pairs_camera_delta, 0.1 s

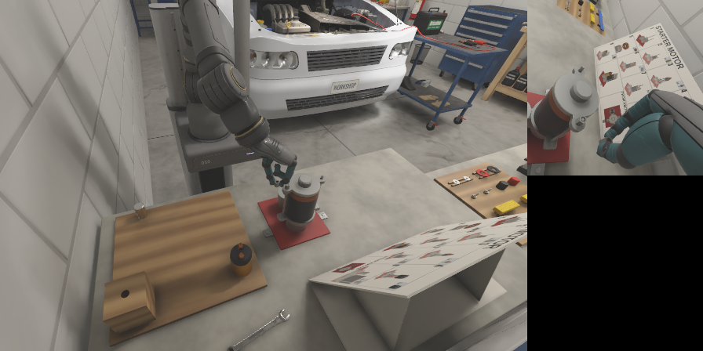R 29 13 517, -4 74 67, 96 22 -18, 0, tips 13 30 104, 13 47 105, 6 38 53. Base. Camera 1379, 4 -74 -67

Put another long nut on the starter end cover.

position x=+26 y=-16 z=+4 rotation rx=+1.2 ry=-16.8 rz=-15.6 grip=-1 thumb thumb_x=+1 thumb_y=+9 thumb_z=-3 index index_x=+2 index_y=-9 index_z=-3 middle middle_x=+0 middle_y=+0 middle_z=+0 | base forward=+0 left=+0 turn_left=+0.0
